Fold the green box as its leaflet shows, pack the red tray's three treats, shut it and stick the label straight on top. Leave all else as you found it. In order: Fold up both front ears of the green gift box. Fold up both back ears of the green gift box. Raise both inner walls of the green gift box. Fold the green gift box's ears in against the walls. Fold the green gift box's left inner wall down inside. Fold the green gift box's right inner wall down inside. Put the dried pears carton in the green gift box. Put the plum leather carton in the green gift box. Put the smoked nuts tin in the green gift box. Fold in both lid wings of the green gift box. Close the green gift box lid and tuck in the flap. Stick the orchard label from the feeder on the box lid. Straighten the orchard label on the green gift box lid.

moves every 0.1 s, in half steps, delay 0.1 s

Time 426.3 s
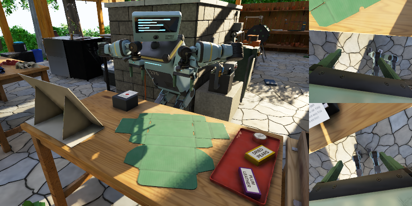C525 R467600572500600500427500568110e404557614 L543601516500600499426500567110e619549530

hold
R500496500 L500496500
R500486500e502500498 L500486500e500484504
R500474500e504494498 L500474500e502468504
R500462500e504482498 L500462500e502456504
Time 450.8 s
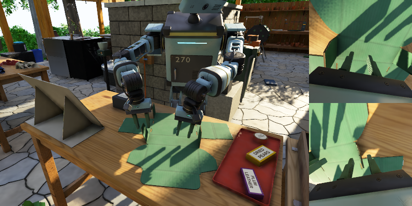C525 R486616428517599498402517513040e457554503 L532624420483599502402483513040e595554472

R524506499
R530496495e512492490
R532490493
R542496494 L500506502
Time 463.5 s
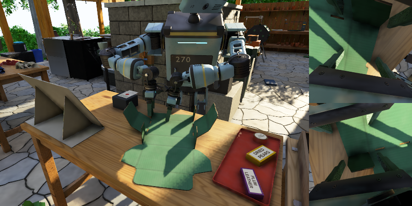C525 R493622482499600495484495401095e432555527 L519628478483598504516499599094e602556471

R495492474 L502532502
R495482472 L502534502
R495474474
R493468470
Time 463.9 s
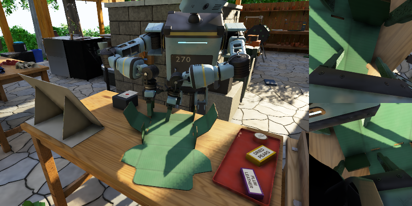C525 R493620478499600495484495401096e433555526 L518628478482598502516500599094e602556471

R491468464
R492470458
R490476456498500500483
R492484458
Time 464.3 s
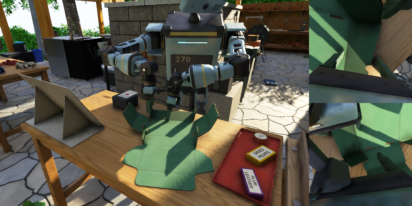C525 R492613472500600496484496401097e434552523 L518628477482598502516501599095e602556471

R492490460
R492498456496502502500
R492504448
R492512446
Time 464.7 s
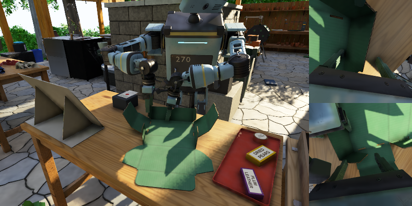C525 R491609464499600496484496401081e436550520 L518628477482598501516501599095e602556471

R494518448 L504528504514502497500
R494520456 L504508504
R493520468e510500488 L504490502512502496500
R495516482 L500488490506500498500
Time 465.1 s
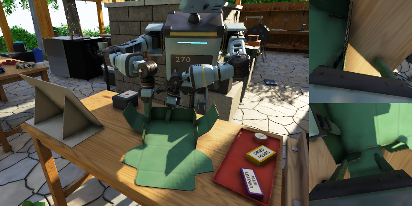C525 R490611455500600496484496401079e440551515 L518628477483598503516499599096e602556471

L497490478498498502478
L495496472496498502500
L495500472498500500460
L495502476500500500471
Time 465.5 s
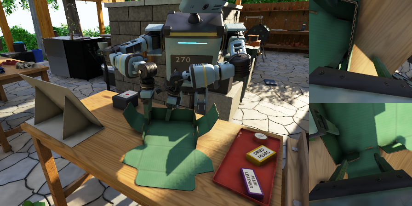C525 R490611453500600496484496401080e441550514 L518626473483598502516501599073e602555470

L497504480500500500463
L497504484
L498502490502500500470
L498502494
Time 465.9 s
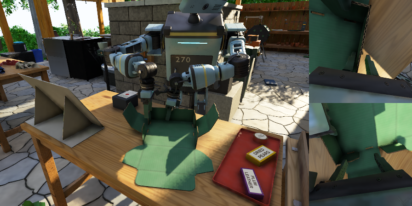C525 R490611453500600495484495401080e441550514 L517627469483598502516501599023e602555471

R496506498498500500515 L500502496500500500484
R492492488
R487476471500500502500 L500502500
R484476445504500500500
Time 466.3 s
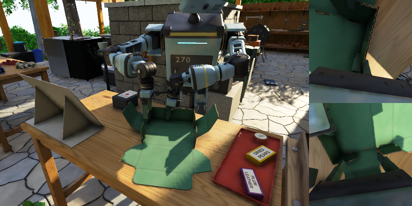C525 R489609451500600495484495401095e441550514 L517627468483598502515501599003e602556471

R485488423510500498500 L500506500
R485500413510500498500 L500514500
R487504417510500498500 L500524500
R489504434508500500500 L500526500e496508504
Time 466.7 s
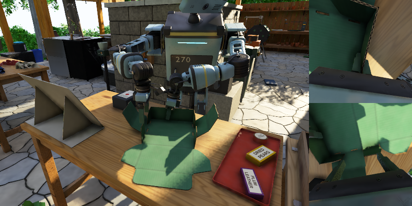C525 R486607435501600502484502401095e451548505 L517627468482598502516501599003e601556471

R492504452504500500500
R493504472
hold
hold
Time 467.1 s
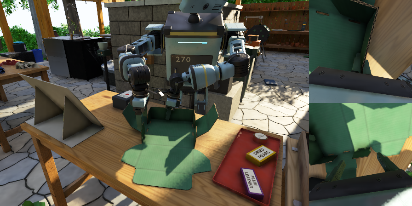C525 R485607427501600505483505402095e463547498 L517627468482598502516501599003e601555471

hold
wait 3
R498504498
hold
hold
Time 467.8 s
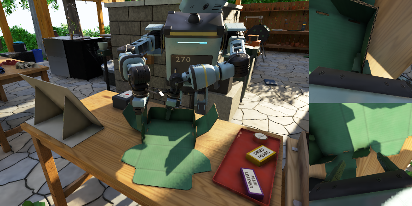C525 R485607427501600505484505401095e463547498 L517627468482598502516501599003e601555471

hold
R498534498 L500530500
R498566498 L500536500
R500578498
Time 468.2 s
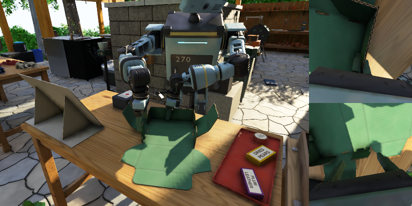C525 R484612427501600505484505401095e464549498 L517628468482598501515501599003e601555471

R498564498
R500536512e490510506
R503506522
R501482522
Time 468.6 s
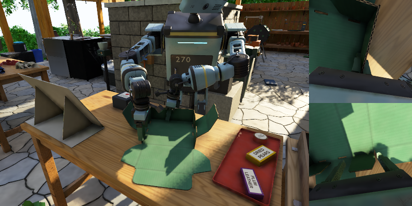C525 R485622429501600505484505401095e465555499 L517628468482598502516501599003e601556471

R501474520
R503470524
R503472530
R505476538
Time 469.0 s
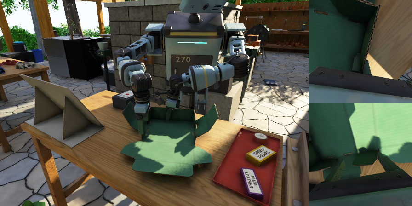C525 R486616433501600503483503401097e458552502 L517628468482598502516501599003e601556471

R506482542506500498483
R507488538
R507494534
R508502540506498500500
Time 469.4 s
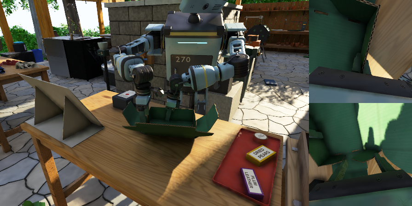C525 R487610440501600503483503401082e451550505 L517628468482598502516501599003e601556471

R508508546
R508514550
R508520548e479504519
R506522540
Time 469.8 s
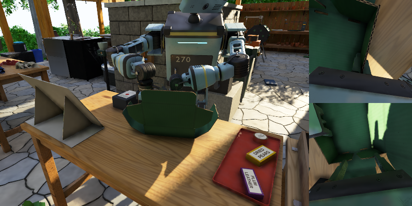C525 R489610449500600502484502401080e446550510 L517628468482598501516501599003e601556471

R505520532
R503518528
R503516522
R500514506502500498500
